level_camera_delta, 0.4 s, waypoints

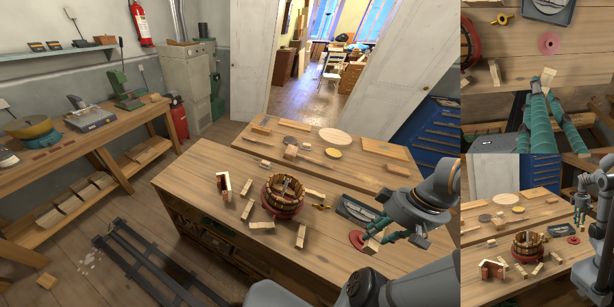R 481 541 209, 1 100 1, 98 -1 20, 38. Base. Camera 762, 0 66 75, 100 0 0

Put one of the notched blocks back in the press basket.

R402481631499479500491
